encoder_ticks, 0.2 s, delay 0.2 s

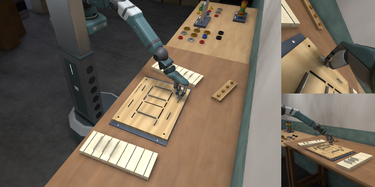R joints 97 74 51 7 -21, -36 -790 38, -24 -18 -95, 17 -98 15, 0, tips 15 41 124, 16 52 125, 6 45 63. Torso joints 708. Base. Camera -782 -1143 769, 58 48 -66, 64 -77 0
3152,2892,2627,2130,1811,0,15,41,124,16,52,125,6,45,63,708,0,0,2048

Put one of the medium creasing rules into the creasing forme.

3152,2898,2621,2131,1811,0,17,48,121,18,44,122,6,45,62,708,0,0,2048
